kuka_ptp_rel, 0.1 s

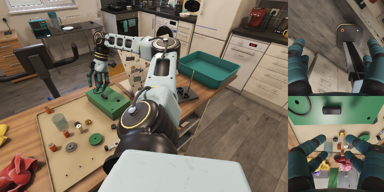R joints 61 104 -66 78 -58 84 8, 355 -583 163, 22 35 -91, -83 56 2, 35, tips 19 -26 132, 19 26 131, -19 26 131, -19 -25 131. L joints 125 68 -94 129 -61 103 -26, 329 226 281, 0 0 -100, 0 -100 0, 112, tips 19 66 131, 19 -66 131, -19 -66 131, -19 66 131. Torso joints 736. Base. Head -83 41. Camera 62 -85 565, 9 -75 -66, -99 -12 0

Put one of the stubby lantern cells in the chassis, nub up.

R: PTP_REL {A1 -0.14, A2 -3.86, A3 1.91, A4 -0.98, A5 -3.80, A6 -1.86, A7 7.81}
